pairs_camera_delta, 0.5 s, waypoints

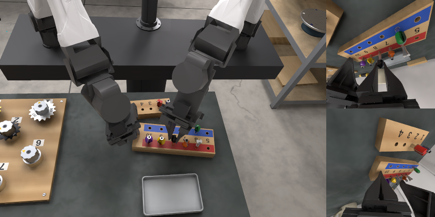R -69 59 631, 42 68 60, 89 -43 -14, 0. L 29 72 595, -36 88 30, 88 43 -21, 17. Camera 577, 10 -58 -81

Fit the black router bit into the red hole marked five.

R: position x=+0 y=+0 z=+0 | L: position x=+2 y=-12 z=-17 rotation rx=-0.3 ry=-0.2 rz=+0.1 grip=-10
